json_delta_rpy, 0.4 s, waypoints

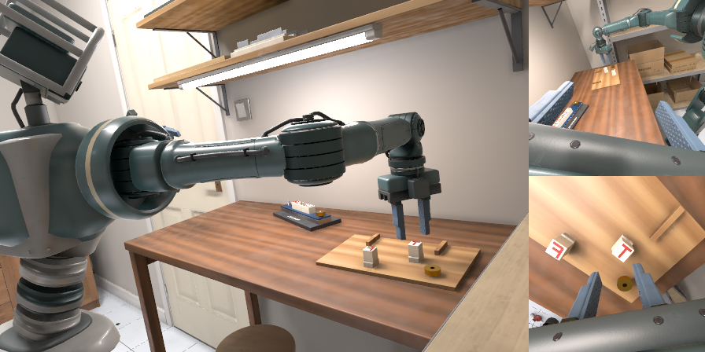R 372 -611 984, -1 -1 -100, 65 -76 0, 43. L 444 104 1213, -23 -95 -20, -85 29 -43, 110. Base. Camera -405 -747 1266, 85 51 -17, 49 -86 -15

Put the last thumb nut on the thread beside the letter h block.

{"right": {"position": {"x": -36.8, "y": -44.2, "z": -24.3}, "rotation": {"roll": 0.1, "pitch": 0.4, "yaw": 17.1}}, "left": {"position": {"x": 0.3, "y": 0.0, "z": -0.1}}}
